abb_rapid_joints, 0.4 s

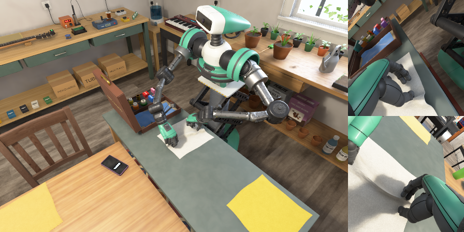R joints 73 -3 -62 55 76 -67 -45, 550 152 795, 1 -1 -100, 0 100 -1, 21, tips 15 29 124, 24 64 125, 6 66 125, -9 40 64, -21 39 57. L joints 41 68 -45 124 94 -64 -49, 369 156 797, -1 0 -100, 1 100 0, 23, tips 15 -28 125, 24 -66 126, 6 -65 125, -10 -40 66, -22 -39 59. Torso joints 193. Base. Camera 996 783 1717, -44 -59 -68, -78 63 -4
T_ROB_R: MoveAbsJ [73.3,-2.7,-62.3,54.5,75.5,-67.5,-45.4], vmax, fine, tool0;
T_ROB_R: g_MoveTo 21.5;
T_ROB_R: Set_thumb [15.2,28.7,124.5];
T_ROB_R: Set_index [23.6,64.5,125.2];
T_ROB_R: Set_middle [6.4,65.8,125.3];
T_ROB_R: Set_ring [-9.4,39.8,63.5];
T_ROB_R: Set_little [-21.4,38.9,57.2];
T_ROB_L: MoveAbsJ [40.7,68.2,-45.4,124.1,94.3,-63.7,-49.2], vmax, fine, tool0;
T_ROB_L: g_MoveTo 22.9;
T_ROB_L: Set_thumb [15.4,-27.7,124.9];
T_ROB_L: Set_index [23.9,-65.9,125.8];
T_ROB_L: Set_middle [6.3,-65.2,125.1];
T_ROB_L: Set_ring [-10.3,-40.5,66.0];
T_ROB_L: Set_little [-21.8,-39.1,59.3];
Set_torso [192.6];
Set_base [0.0,0.0,0.0];

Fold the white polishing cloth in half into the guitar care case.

T_ROB_R: MoveAbsJ [73.3,-2.7,-62.3,54.4,75.5,-67.4,-45.4], vmax, fine, tool0;
T_ROB_R: g_MoveTo 22.2;
T_ROB_R: Set_thumb [15.0,29.0,124.6];
T_ROB_R: Set_index [23.8,65.8,125.5];
T_ROB_R: Set_middle [6.4,64.8,125.3];
T_ROB_R: Set_ring [-9.4,39.9,65.4];
T_ROB_R: Set_little [-21.4,38.9,59.0];
T_ROB_L: MoveAbsJ [41.6,68.4,-44.4,123.7,96.0,-64.8,-49.5], vmax, fine, tool0;
T_ROB_L: g_MoveTo 55.0;
T_ROB_L: Set_thumb [15.4,-11.5,124.1];
T_ROB_L: Set_index [24.1,-82.8,125.0];
T_ROB_L: Set_middle [6.3,-82.0,125.1];
T_ROB_L: Set_ring [-10.3,-40.8,65.9];
T_ROB_L: Set_little [-21.5,-39.0,59.2];
Set_base [0.0,0.1,0.0];
